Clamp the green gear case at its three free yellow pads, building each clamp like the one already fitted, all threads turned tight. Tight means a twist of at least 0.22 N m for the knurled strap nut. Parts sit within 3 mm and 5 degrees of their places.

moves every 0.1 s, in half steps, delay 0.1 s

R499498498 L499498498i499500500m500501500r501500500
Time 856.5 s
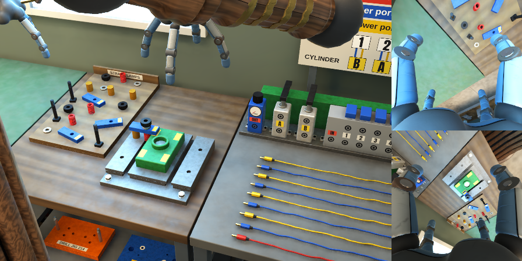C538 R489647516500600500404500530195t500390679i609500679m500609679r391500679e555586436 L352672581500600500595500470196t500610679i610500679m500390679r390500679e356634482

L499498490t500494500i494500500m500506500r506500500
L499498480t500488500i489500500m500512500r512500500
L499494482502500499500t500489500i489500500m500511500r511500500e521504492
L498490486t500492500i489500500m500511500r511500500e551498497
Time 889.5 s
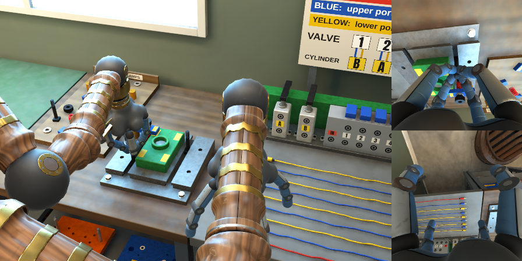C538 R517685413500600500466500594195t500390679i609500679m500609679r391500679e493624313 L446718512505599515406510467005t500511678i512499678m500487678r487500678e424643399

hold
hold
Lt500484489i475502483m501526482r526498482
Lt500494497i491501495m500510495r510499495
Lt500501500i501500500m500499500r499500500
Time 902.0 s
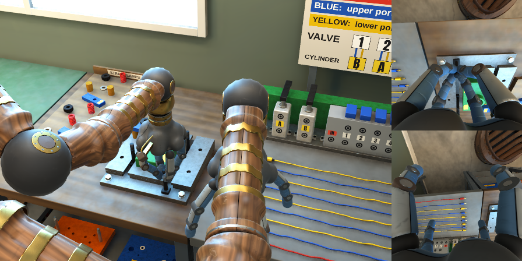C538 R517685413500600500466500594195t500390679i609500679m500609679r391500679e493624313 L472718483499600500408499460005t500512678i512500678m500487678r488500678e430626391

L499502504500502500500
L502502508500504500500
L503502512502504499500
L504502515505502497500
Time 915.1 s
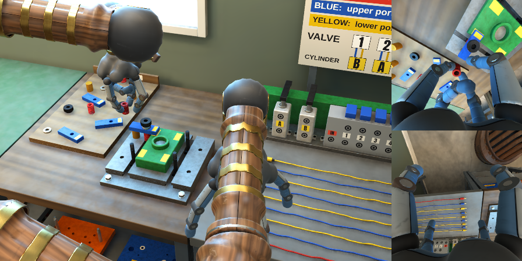C538 R517685413500600500466500594195t500390679i609500679m500609679r391500679e493624312 L442701544500600500585500447000t500545679i519500684m500526613r481500684e466599451

L591484459499484498500e496470453
L591482461499484498500e495472458
L591482461500486500500e494476462
L591486461500488500500e494482469
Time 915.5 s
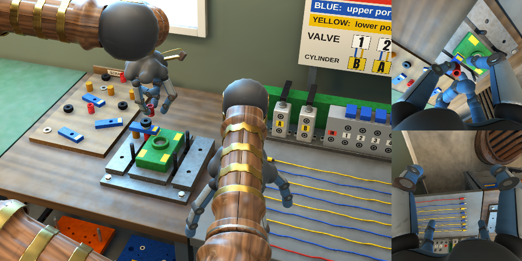C538 R517685413500600500466500594195t500390679i609500679m500609679r391500679e493624312 L463698536500600500591500458000t500545679i519500684m500526613r481500684e465592439

L589494460499490498500e494488470
L585502463499490498500e495500481
L567520472499492498500e495516491
L545534482e499520504
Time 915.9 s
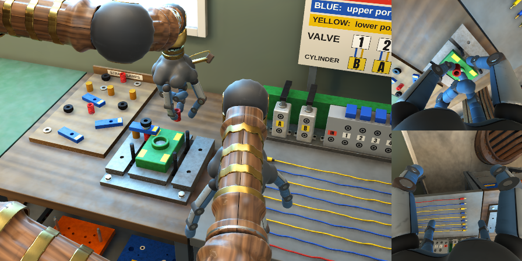C538 R517685413500600500466500594195t500390679i609500679m500609679r391500679e493624312 L483698527500600500594500465000t500545679i519501684m500526613r481500684e464589432

L520538490
L506526498
L498512501
hold
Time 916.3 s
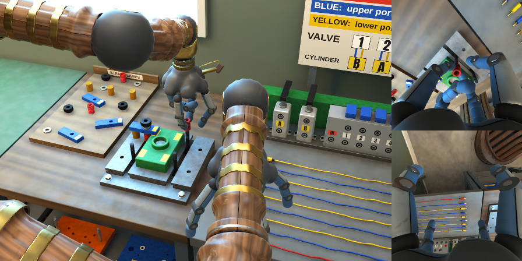C538 R517685413500600500466500594195t500390679i609500679m500609679r391500679e493624312 L488705526500600500594500466000t500545679i519500684m500526613r481500684e464592432

hold
hold
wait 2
L497498503
hold
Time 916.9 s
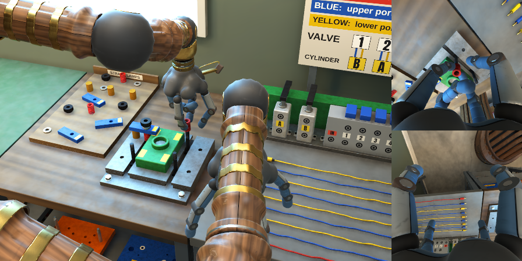C538 R517685413500600500466500594195t500390679i609500679m500609679r391500679e493624312 L488705525501600500594499466000t500545679i519500684m500526613r481500684e464593432

L497498503
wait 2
L496498501501498502500
L496502501
L498508501500500500500
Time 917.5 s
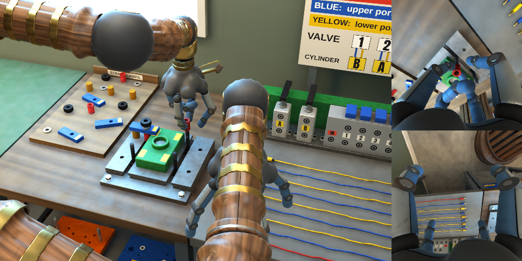C538 R517685413500600500466500594195t500390679i609500679m500609679r391500679e493624312 L487705526500600500594500467000t500545679i519500684m500526613r481500684e464593432

L499512502
L499512502
L496516501
L496524501
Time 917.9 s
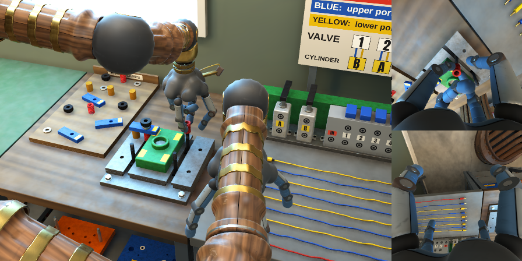C538 R517685413500600500466500594195t500390679i609500679m500609679r391500679e493624312 L488707526500600500594500466000t500545679i519500684m500526613r481500684e463595433

L496534501
L498544501500500500500e501526518
L498548501
L496544501
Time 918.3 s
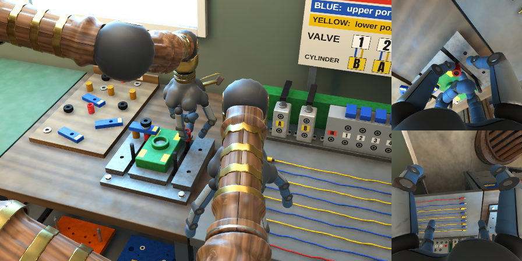C538 R517685413500600500466500594195t500390679i609500679m500609679r391500679e493624312 L488716526499600500594501466000t500545679i519501684m500526613r481500684e463599435

L496534501
L497520503500500500500
L498510501
hold
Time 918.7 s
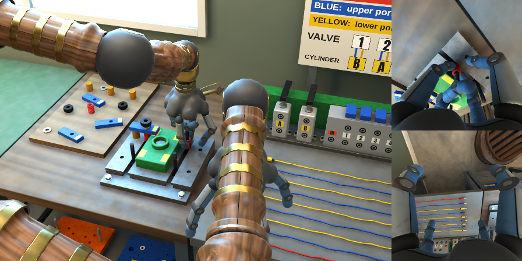C538 R517685413500600500466500594195t500390679i609500679m500609679r391500679e493624312 L487723526499600500594501466000t500545679i519500684m500526613r481500684e463604436

hold
hold
Li507500501r493500501
hold
Li507500500r493500500
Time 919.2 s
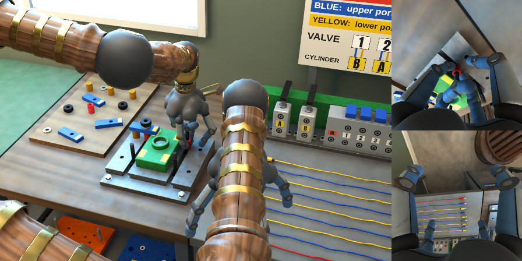C538 R517685413500600500466500594195t500390679i609500679m500609679r391500679e493624312 L487723526499600500594501466000t500545679i520500684m500526613r480500684e463604436

Li507500500r493500500
Li507500500r493500500
Li507500500r493500500
Li507500500r493500500
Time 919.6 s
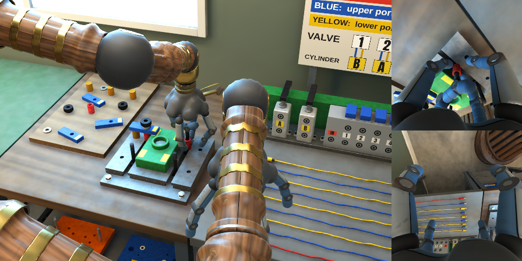C538 R517685413500600500466500594195t500390679i609500679m500609679r391500679e493624312 L487723526499600500594501466000t500545679i529500684m500526613r471500684e463604436

Li504500499r496500499
Li502500498r498500498
Li499500498r501500498
Li497500497r503500497
